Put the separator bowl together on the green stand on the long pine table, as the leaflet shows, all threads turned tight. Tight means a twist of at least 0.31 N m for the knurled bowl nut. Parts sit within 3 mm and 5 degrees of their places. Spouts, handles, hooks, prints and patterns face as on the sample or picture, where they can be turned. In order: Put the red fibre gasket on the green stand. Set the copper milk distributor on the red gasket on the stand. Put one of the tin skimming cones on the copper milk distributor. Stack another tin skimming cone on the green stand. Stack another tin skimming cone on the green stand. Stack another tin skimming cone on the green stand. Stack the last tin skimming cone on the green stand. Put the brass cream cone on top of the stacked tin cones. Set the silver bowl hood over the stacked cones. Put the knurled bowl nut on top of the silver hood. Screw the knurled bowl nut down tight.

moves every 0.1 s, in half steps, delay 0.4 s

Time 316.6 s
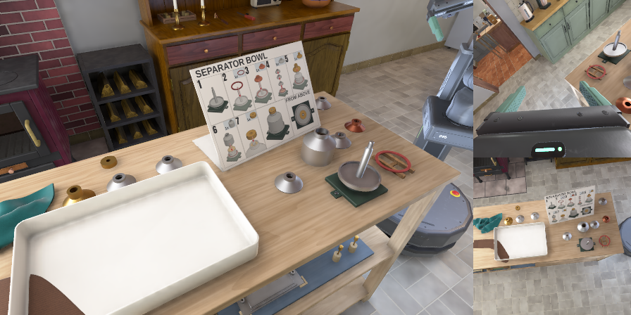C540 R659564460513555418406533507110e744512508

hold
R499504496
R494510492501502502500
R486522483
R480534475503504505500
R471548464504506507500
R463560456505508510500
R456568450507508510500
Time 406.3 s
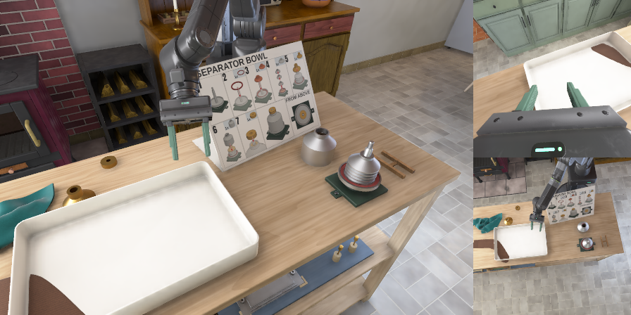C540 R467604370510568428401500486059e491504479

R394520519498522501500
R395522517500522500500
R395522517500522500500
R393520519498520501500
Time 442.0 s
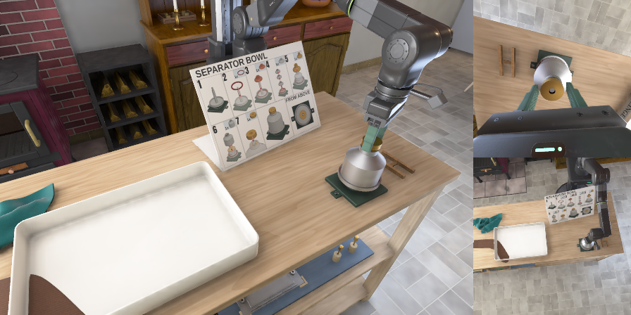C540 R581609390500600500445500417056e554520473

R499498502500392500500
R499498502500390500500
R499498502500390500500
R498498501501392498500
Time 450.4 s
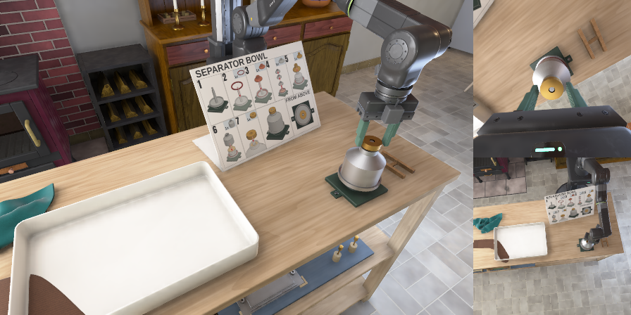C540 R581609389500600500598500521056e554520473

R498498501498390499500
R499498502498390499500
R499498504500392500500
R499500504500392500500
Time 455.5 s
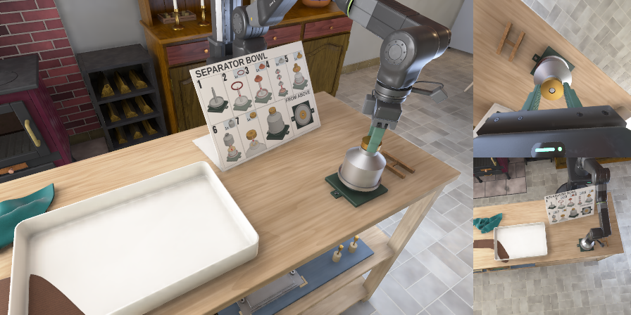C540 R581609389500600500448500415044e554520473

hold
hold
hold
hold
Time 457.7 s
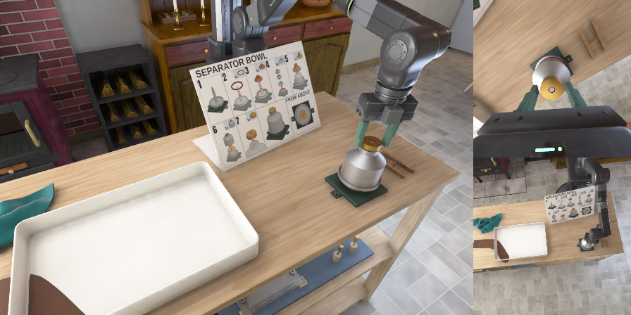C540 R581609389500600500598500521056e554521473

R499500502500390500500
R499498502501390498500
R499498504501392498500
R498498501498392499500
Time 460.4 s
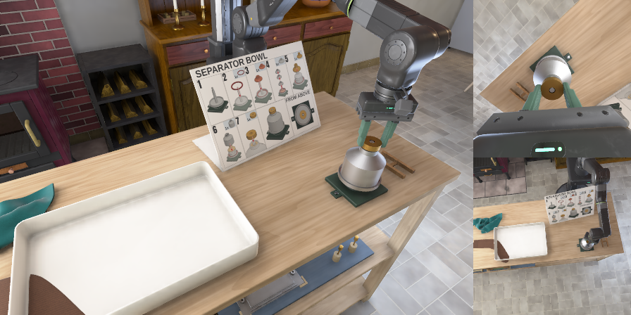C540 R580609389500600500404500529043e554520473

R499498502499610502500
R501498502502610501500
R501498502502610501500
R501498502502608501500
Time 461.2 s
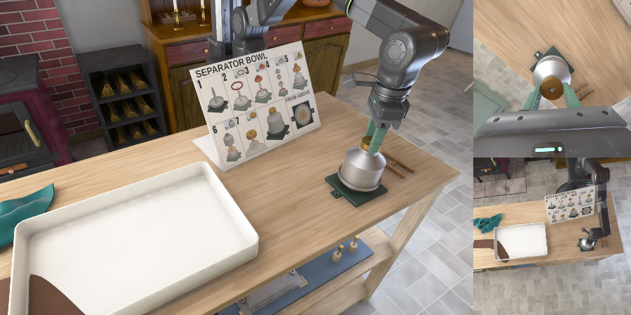C540 R580609390500600500537500593043e554520473

R500498500500610500500
R500498500500610500500
R500498500500610500500
R500498500500608500500
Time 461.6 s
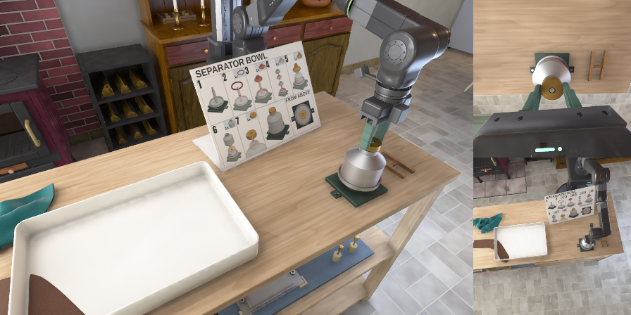C540 R580610390500600500594500535043e554520473

R500498500500608500500
R500498500500610500500
R500498500500610500500
R499498502500610500500
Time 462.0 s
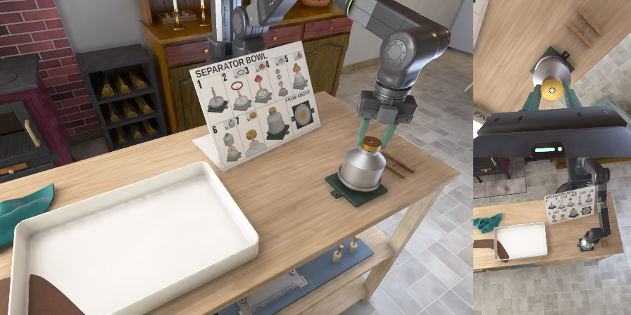C540 R581610390500600500589500455043e554520473

R499498502500610500500
R499498502500610500500
R499498502500608500500
R499498502502604501513
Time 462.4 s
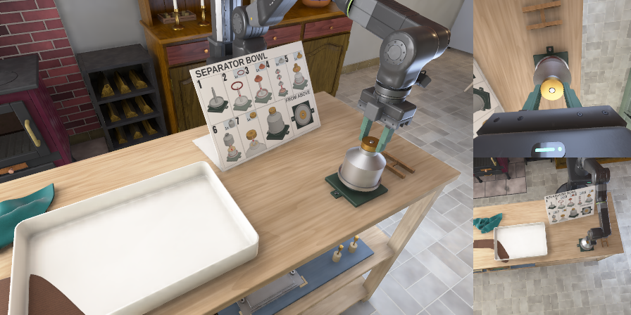C540 R581610390500600500527500404043e554520473

R499498502502586501500
R499498502500562500500
R499498502500532500500
R499500502500510500500
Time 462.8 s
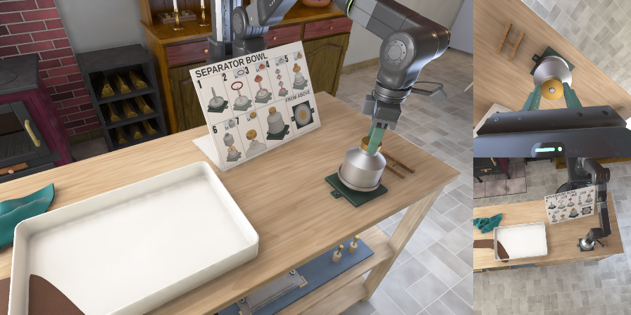C540 R581610390500600500448500415043e554520473

hold
R497498503
hold
R499498502
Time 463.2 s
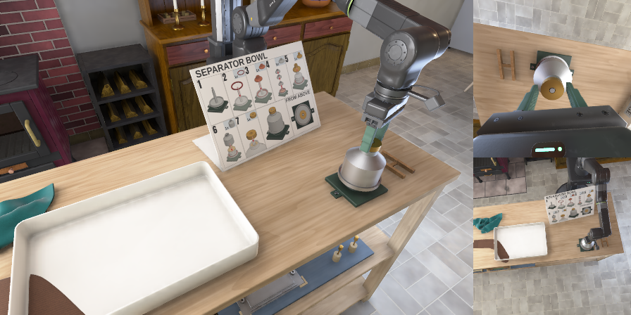C540 R581610389500600500426500433056e554520473

hold
hold
hold
R499498502500466500500
R499498502500430500500
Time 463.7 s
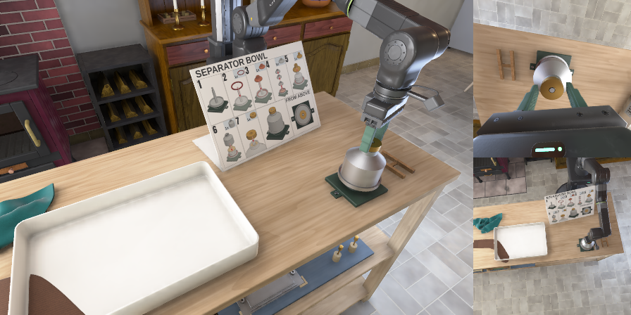C540 R581610390500600500426500433056e554520473

R499498502500408500500
R498498501500398500500
R498498501500392500500
R499498504500392500500
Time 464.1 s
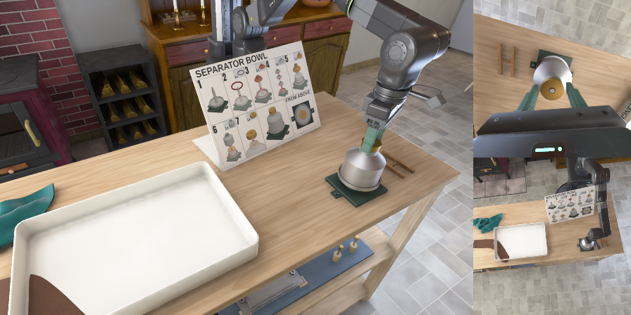C540 R581610389500600500453500412056e554520473

R499498504500392500500
R499498502500390500500
R499498502500390500500
R499500502500390500500
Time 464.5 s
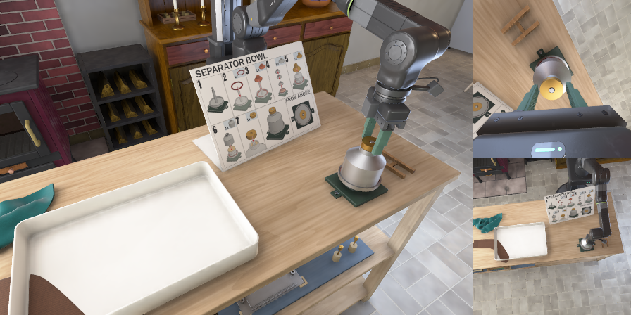C540 R581610390500600500522500402056e554520473

R499498502500392500500
R499498502500392500500
R499498502500390500500
R499498502500390500500
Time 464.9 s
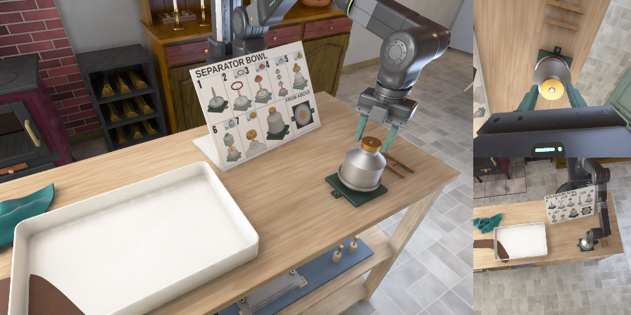C540 R581610390500600500587500451056e554520473

R499498502500392500500
R498498501500392500500
R498498501500390500500
R499498502500390500500
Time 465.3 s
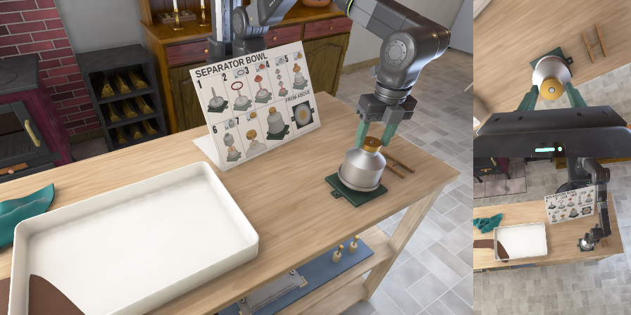C540 R581610390500600500595500531056e554520473

R499500502500390500500
R499500502500392500500
R499498502500392500500
R499498502500390500500
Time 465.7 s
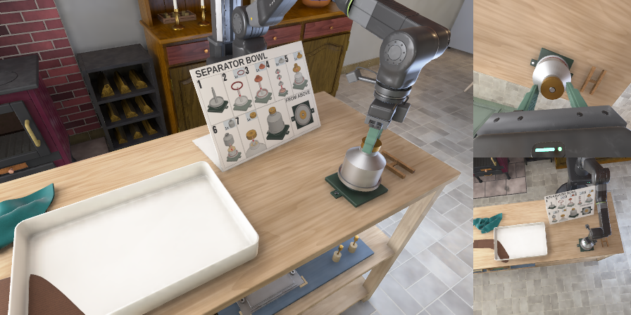C540 R581610389500600500541500591056e554520473

R499498504500390500500
R499498504500392500500
R499498502500392500500
R499498502500392500477
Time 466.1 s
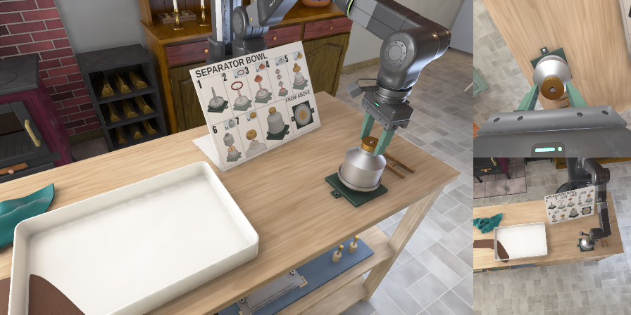C540 R581610389500600500461500592056e554521473

R499498502501402498500
R499498502501420498500
R498498501498454499500
R500498500498484499500
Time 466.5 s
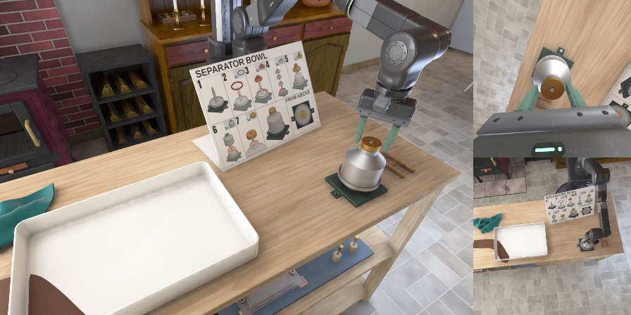C540 R581610390500600500406499534056e554521473

hold
hold
hold
hold
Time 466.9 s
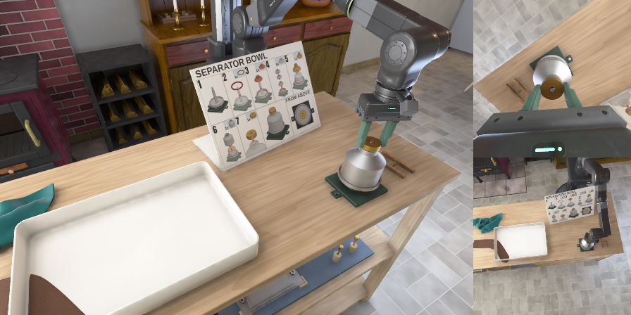C540 R580610390500600501400500496044e554521473

R499498502498524499500
R499500502498552499500
R499500502500580500500
R499500502500600500500
R499500502500608500500
R499500502499608502500
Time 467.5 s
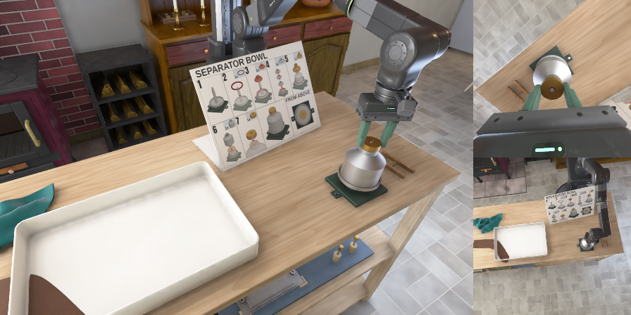C540 R580610390500600501402500522044e554521473

R499500502499608502500
R499500502499610502500
R499500502499610502500
R499500502499610502500
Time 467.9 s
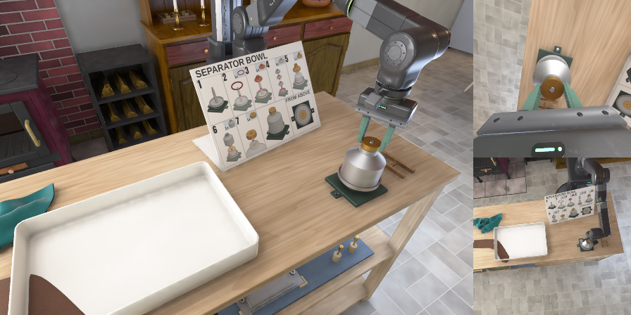C540 R581610390500600500440500580044e554521473

R499500502499610502500
R499498502501608502500
R499498502501608502500
R499498502502610501500
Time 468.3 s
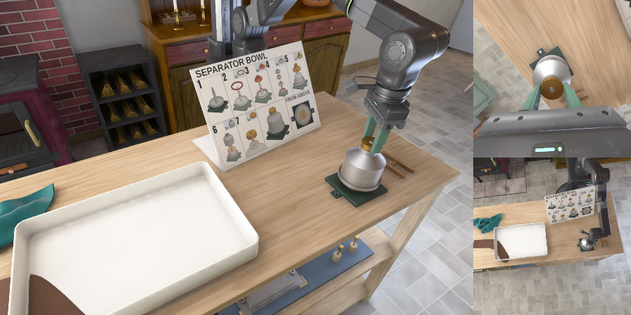C540 R581610390501600500529500596044e554520473

R499498502500610500500
R499498502502610501500
R499498502502610501500
R499498502502606501500
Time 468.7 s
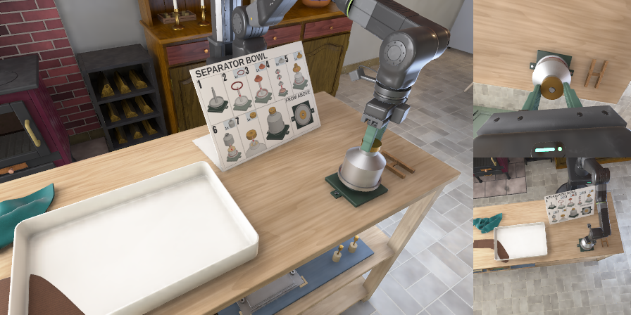C540 R581610390500600500585500552044e554520473

R499498502502588501500
R499498502502566501500
R499498502502548501500
R499498502502538501500
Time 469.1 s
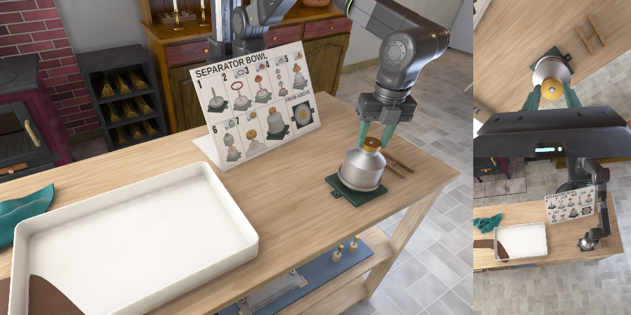C540 R580610390500600500596500473044e554520473

R499498502502536501500
R499498502502534501500
R499498502502534501500
R499498502502534501500
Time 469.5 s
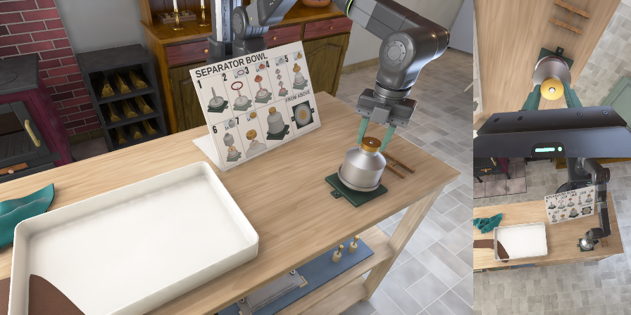C540 R580610390500600500578500437044e554520473

R499498502502534501500
R499498502502534501500
R499498502502534501500
R499498502502534501500
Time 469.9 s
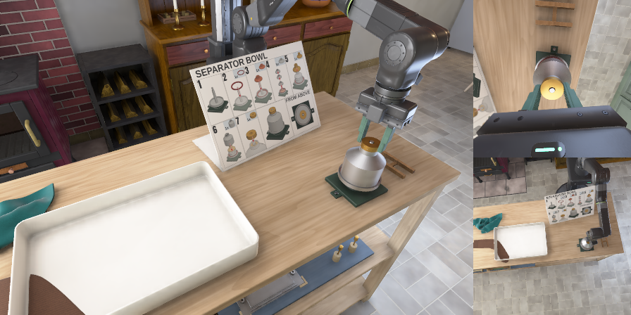C540 R580610390500600500558500419044e554520473

R499498502502534501500
R499498502502534501500
R499498502502534501500
R499498502502534501500
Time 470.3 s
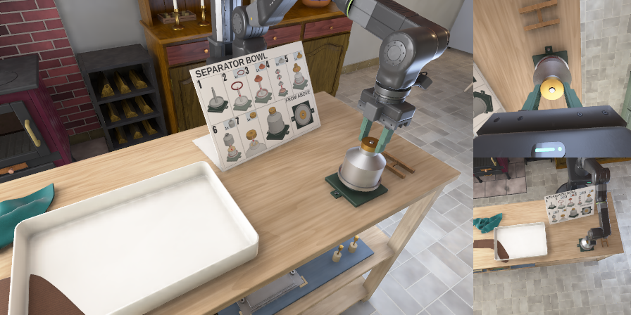C540 R580610390500600500535500406044e554520473

R499498502502534501500
R499498502502534501500
R499498502502534501500
R499498502500534500500
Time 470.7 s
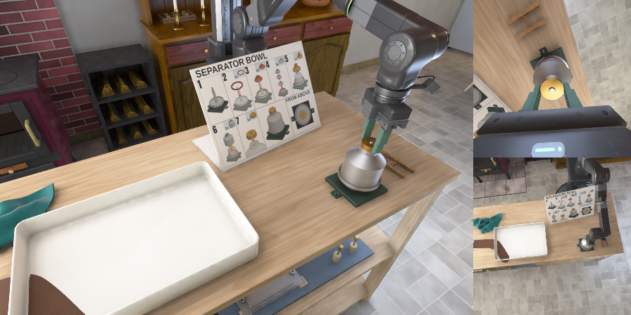C540 R580610390500600500510500400044e554520473

R499498502501536498500
R499498502501538498500
R499498502500492500500
hold
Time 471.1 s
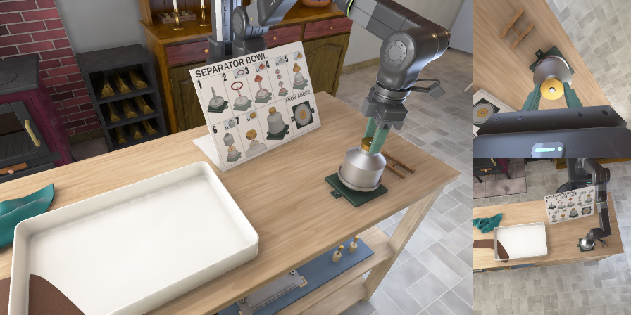C540 R580610390500600500486500401044e554520473

hold
hold
hold
R499498502500496500500
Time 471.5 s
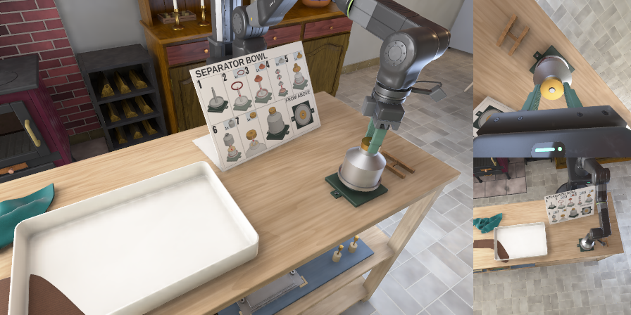C540 R580610390500600500480500402044e554520473

R499498502500500500500
R499498502500504500500
R499498502500508500500
hold
hold
R499498502500500500500
hold
hold
hold
R499498502500500500531
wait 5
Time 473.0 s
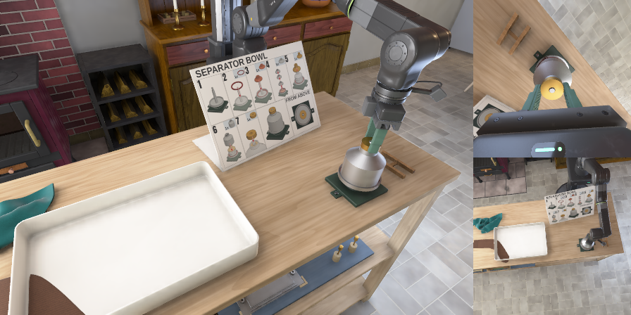C540 R580610390499600500481500402043e554521473

hold
R499494502500504500500
R497488503498508499500
R497476503
